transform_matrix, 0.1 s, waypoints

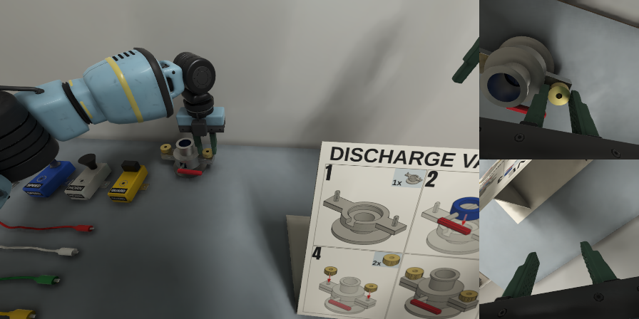R 536 -366 316, 0 0 -100, 44 90 0, 60. L 622 120 77, 0 -1 -100, 3 -100 1, 29. Base. Camera 220 5 421, 73 4 -69, 6 -100 0
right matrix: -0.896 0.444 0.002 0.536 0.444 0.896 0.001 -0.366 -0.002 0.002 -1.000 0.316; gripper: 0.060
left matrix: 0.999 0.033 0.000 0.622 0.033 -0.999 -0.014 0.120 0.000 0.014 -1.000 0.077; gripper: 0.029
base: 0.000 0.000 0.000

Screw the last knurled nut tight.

right matrix: -0.896 0.445 -0.001 0.536 0.445 0.896 0.000 -0.367 0.001 0.000 -1.000 0.316
left matrix: 0.999 0.033 0.004 0.622 0.033 -0.999 -0.012 0.121 0.003 0.012 -1.000 0.078; gripper: 0.019
base: 0.000 0.000 -0.001
